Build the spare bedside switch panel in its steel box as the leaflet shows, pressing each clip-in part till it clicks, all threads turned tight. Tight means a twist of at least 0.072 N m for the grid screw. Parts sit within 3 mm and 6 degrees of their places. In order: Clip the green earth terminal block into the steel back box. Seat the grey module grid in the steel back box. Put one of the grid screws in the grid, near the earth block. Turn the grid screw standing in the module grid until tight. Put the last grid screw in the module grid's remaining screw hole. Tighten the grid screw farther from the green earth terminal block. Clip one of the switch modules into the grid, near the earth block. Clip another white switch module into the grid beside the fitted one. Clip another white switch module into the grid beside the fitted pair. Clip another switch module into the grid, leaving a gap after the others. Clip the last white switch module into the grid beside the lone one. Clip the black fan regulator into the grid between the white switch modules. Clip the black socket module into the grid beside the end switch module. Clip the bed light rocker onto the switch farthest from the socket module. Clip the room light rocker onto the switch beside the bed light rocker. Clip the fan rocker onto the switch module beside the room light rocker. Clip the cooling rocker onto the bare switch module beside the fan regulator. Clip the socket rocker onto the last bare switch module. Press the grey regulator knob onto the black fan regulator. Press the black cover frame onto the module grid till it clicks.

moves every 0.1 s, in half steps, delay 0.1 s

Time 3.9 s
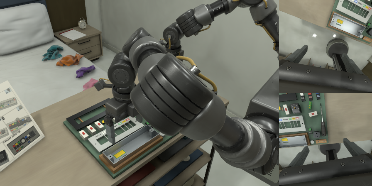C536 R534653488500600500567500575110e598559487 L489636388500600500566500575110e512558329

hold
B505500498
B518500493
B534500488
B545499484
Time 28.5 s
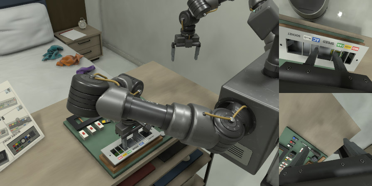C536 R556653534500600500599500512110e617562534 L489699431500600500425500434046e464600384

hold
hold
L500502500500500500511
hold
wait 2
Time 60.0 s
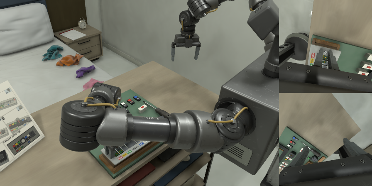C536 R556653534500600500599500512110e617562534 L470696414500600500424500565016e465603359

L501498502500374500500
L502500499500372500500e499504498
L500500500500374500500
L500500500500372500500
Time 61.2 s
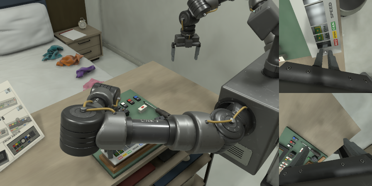C536 R556653534500600500599500512110e617562534 L470696415500600501537500407016e464606358

L500498500500374500500
L500498500499372498500
L502500499499372498500e499504504
L500500500500372500500
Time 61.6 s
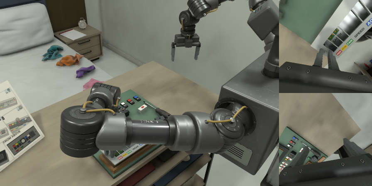C536 R556653534500600500599500512110e617562534 L470696415500600500596500471016e464606358

L500500500500374500500
L500500500500374500500e500502500
L502500499500374500500
L500500500500382500500
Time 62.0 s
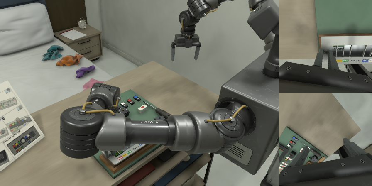C536 R556653534500600500599500512110e617562534 L469696415500600500583500556016e464607358

L500500500499424498500
L500500500500468500500
L500500500500494500500
hold
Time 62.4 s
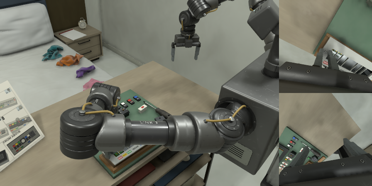C536 R556653534500600500599500512110e617562534 L469696414500600500550500587016e464608358

hold
L502498499500504500484
L500500500500516500500
L500500500500556500500e501492504
L500500500500596500500
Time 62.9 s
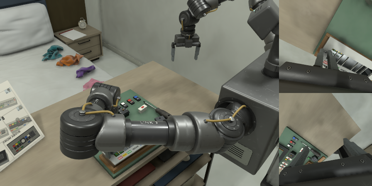C536 R556653534500600500599500512110e617562534 L470696414500600500552500585013e464608358

L500500500500622500500
L500500500500628500500e501494498
L500500500500628500500
L500500500500626500500
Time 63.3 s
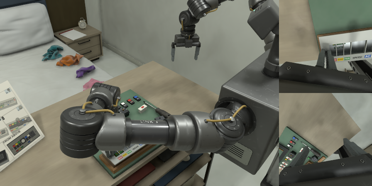C536 R556653534500600500599500512110e617562534 L470696414500600500594500535007e464607358

L500500500500628500500e501496502
L500500500500626500500
L500500500500626500500
L500500500500626500500e501494502
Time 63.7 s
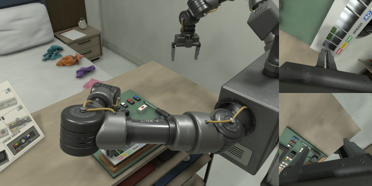C536 R556653534500600500599500512110e617562534 L470696414500600500580500440007e464606358

L500500500500626500500
L500500500500626500500
L500500500500628500500e501496502
L500500500500628500500
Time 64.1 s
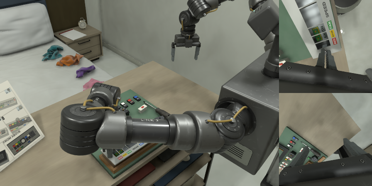C536 R556653534500600500599500512110e617562534 L469696414500600500516500401007e464605358

L500500500500628500500
L500500500500626500500e501496502
L500500500500626500500
L500500500500626500500e502490499
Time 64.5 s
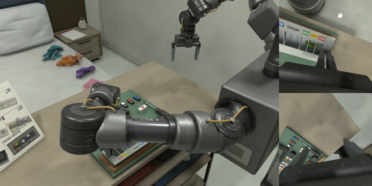C536 R556653534500600500599500512110e617562534 L470696415500600500426500433007e464605359

L500500500500626500500
L500500500500628500500
L500500500500628500500e500496500
L500500500500622500500
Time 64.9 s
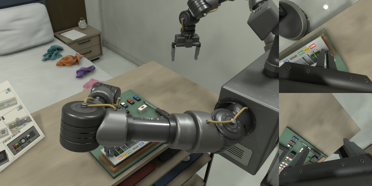C536 R556653534500600500599500512110e617562534 L470696415500600500401500515007e465604359

L500500500500500500500
hold
hold
hold
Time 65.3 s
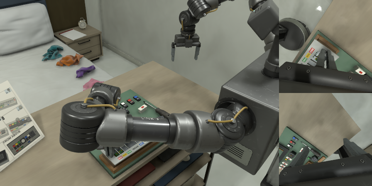C536 R556653534500600500599500512110e617562534 L470696415500600500407500537007e465604359

hold
L500500500500500500510
hold
hold
hold
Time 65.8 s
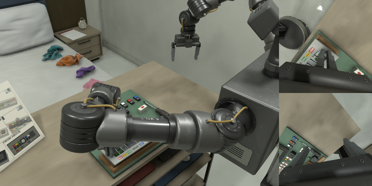C536 R556653534500600500599500512110e617562534 L470696415500600500407500536015e465604359

hold
L504486501500498500500
L510464506500492500500
L528450521501470502500
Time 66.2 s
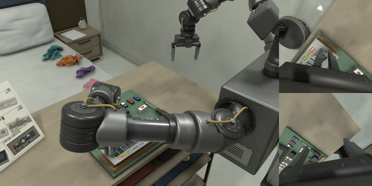C536 R556653534500600500599500512110e617562534 L470695415500600500406500535017e465604359

L556450541500442500500e504460547
L580466557500420500500e503458574
L592482566500406500500e503464596
R501500502 L597500569500400500500e505476612
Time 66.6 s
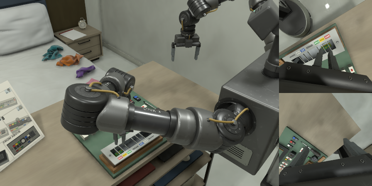C536 R556653534500600500599500512110e617562534 L482686423499600500400499493017e465596367

L600508571499396498500e510484624
L602516572501396498500e521488633
L605518574502392499500
L605520574502392499500
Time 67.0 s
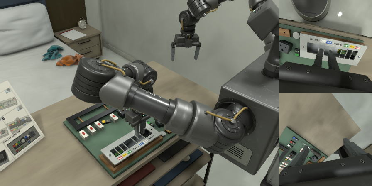C536 R556653534500600500599500512110e617562534 L502688438499600500429500429017e468592391

L604524572499394498500
L604526572499394498500
L602526572502394499500e567516627
L600526571502396499500e575516617
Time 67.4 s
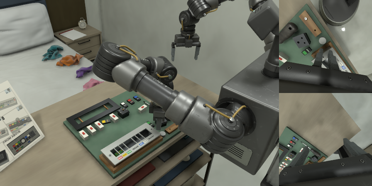C536 R556653534500600500599500512110e617562534 L520692451500600499486499401017e477594420

L595524568502400499500
L582522559500414500500
L561516544500436500500
L538510525502460499500
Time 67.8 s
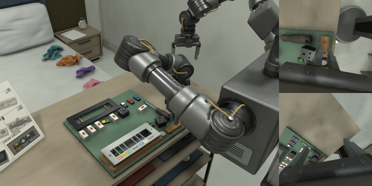C536 R556653534500600500599500512110e617562534 L541698466499600499556500417017e492598441

L515504510502482499500
hold
hold
hold
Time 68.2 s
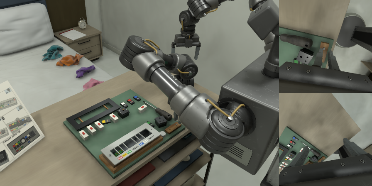C536 R556653534500600500599500512110e617562534 L544699468499600500566500425017e496600446

L496514501
L493526504
L493532504
L497526503
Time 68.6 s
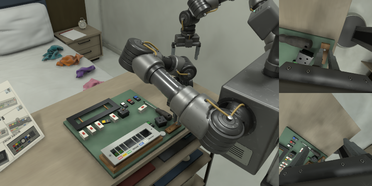C536 R556653534500600500599500512110e617562534 L543702468500600500566500425017e495602446

L500518500
L500506500
hold
hold
L500500500500498500483
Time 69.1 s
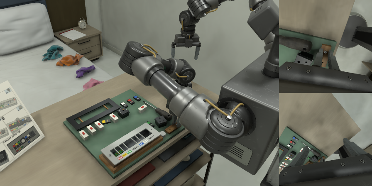C536 R556653534500600500599500512110e617562534 L543705469500600500566500425017e495605447

hold
hold
hold
hold
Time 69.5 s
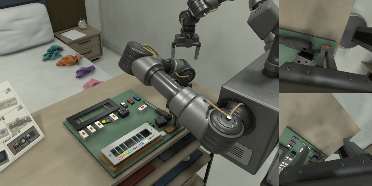C536 R556653534500600500599500512110e617562534 L543705469500600500567500425008e495605447

hold
L499486498
L498462499
L483440492499484498500e485446469
L461430479499460498500
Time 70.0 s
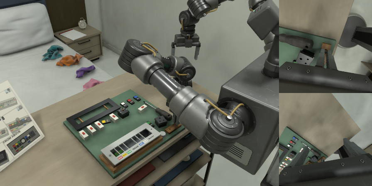C536 R556653534500600500599500512110e617562534 L542701469500600500567500426008e495603446

L434438464500436500500
L410456451500414500500
L401478448500404500500
L401496448500402500500e435500404
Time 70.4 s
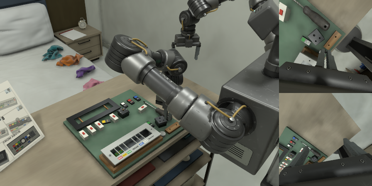C536 R556653534500600500599500512110e617562534 L528689461500600501594500466008e485593432

L418510456498418501500e450506422
L440516468498440501500
L466516480498464501500
L486510493500484500500
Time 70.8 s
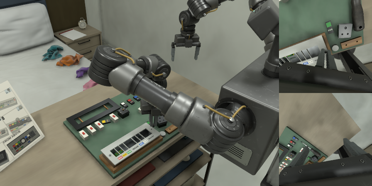C536 R556653534500600500599500512110e617562534 L513691453500600500598500518008e474594416

L496502499
hold
hold
L502504499
L501508498
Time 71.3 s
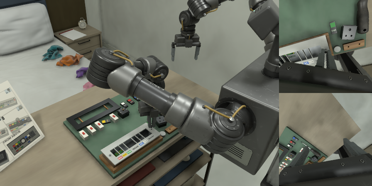C536 R556653534500600500599500512110e617562534 L512692452500600500598500521008e473596414

L501512498
L501510498
L500506500
L500502500
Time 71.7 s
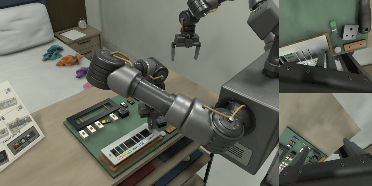C536 R556653534500600500599500512110e617562534 L512694452500600500598500521008e473597414

hold
hold
L500504500
L500510500500508500500
L500510500500550500500
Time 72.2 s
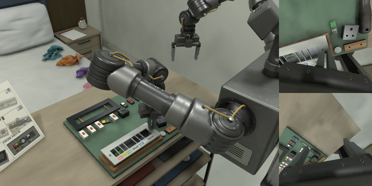C536 R556653534500600500599500512110e617562534 L512695452500600500598500521008e473598414

L500506500500596500500e501500502
L500504500500622500500
L500502500500626500500
L500502500500628500500e503498503
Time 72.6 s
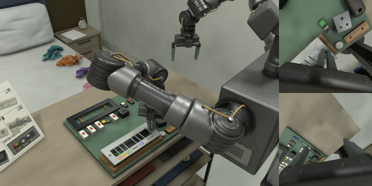C536 R556653534500600500599500512110e617562534 L512696452500600500595500467008e473598415

L500502500500628500500
L500502500500628500500
L500502500500626500500e500498500
L500502500500628500500
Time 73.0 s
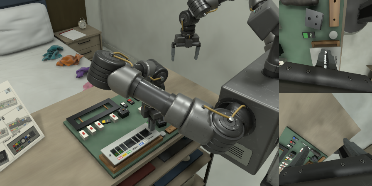C536 R556653534500600500599500512110e617562534 L512696452500600500534500406008e473598415

L502502499500630500500e503496503
L502502499500628500500
L502502499500628500500
L502502499500628500500e502496501
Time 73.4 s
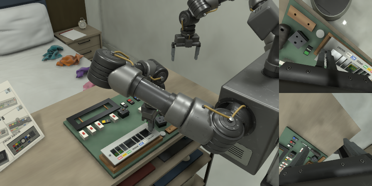C536 R556653534500600500599500512110e617562534 L512696452500600500447500415008e474597416

L502502499500628500500
L502502499500628500500
L502502499500628500500e500498500
L501502498498628501500
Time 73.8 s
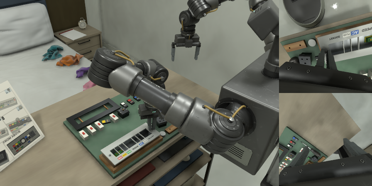C536 R556653534500600500599500512110e617562534 L512696452500600500401500487008e474597416

L501502498498628501500
L501502498498628501500e501498502
L501502498499628498500
L499502498499628498500e502496499
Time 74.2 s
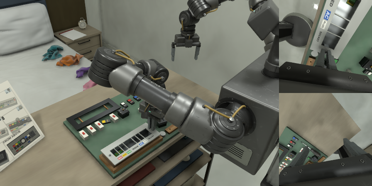C536 R556653534500600500599500512110e617562534 L512696452499600500429499570008e474596416

L499502498500628500500
L499502498500628500500
L499502498500618500500
L499502498500578500500e505494503
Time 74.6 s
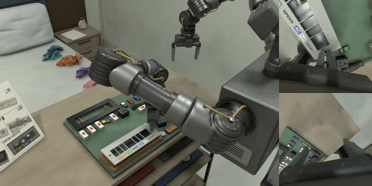C536 R556653534500600500599500512110e617562534 L513696452500600501499499600008e474596416

L500502500500532500500
hold
L500502500498500501500
hold
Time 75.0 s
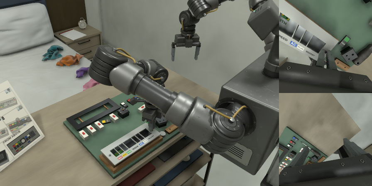C536 R556653534500600500599500512110e617562534 L513696452500600500543499590008e475595416

hold
L500500500500496500510
L498500501500484500509
L498500501500446500500
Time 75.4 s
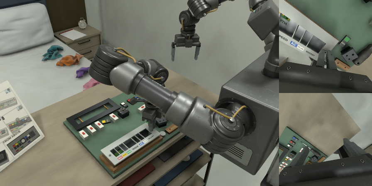C536 R556653534500600500599500512110e617562534 L513696452500600500543500590008e475594416

L498500501500406500500
L498500501500384500500
L498500501500378500500
L500500500500380500500e500500500
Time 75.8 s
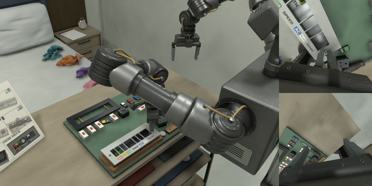C536 R556653534500600500599500512110e617562534 L512696452500600500501500600012e474596416

L500500500500380500500
L502500499501378502500
L502500499500378500500e500502500
L499500498500380500500
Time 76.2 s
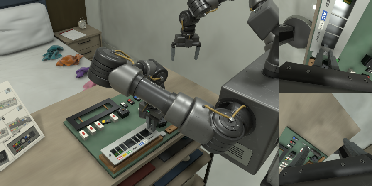C536 R556653534500600500599500512110e617562534 L512696452500600500426500567017e474596416

L498500501500380500500
L500500500500378500500
L500500500500378500500e500500500
L502500499500380500500
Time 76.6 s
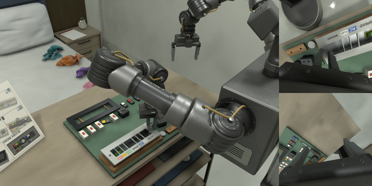C536 R556653534500600500599500512110e617562534 L512696452500600500402500478017e473597415

L500498500500380500500
L500500500500380500500e500502500
L500500500500378500500
L500500500500380500500
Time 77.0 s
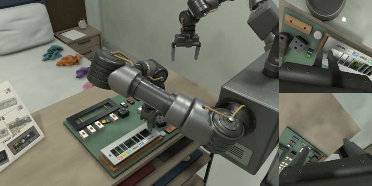C536 R556653534500600500599500512110e617562534 L512696452500600500452500413017e473597415

L502500499500378500500e501500502
L500500500500378500500
L500500500500380500500
L500500500500380500500
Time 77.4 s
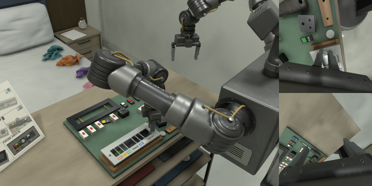C536 R556653534500600500599500512110e617562534 L512696452500600500534500406017e473598415

L500500500500380500500e500500500
L500500500500380500500
L500498500500386500500
L500498500500426500500
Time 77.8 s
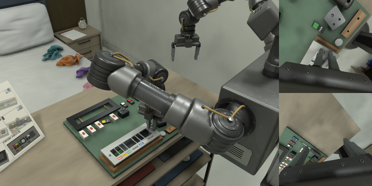C536 R556653534500600500599500512110e617562534 L512696452500600500593500462017e473598415

L500500500499470498500
hold
L500500500500500500500
L502500499
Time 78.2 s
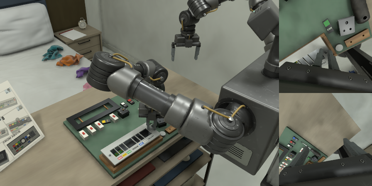C536 R556653534500600500599500512110e617562534 L512696452500600500600500494017e473599415

hold
hold
L500500500500504500483
L500500500500516500500
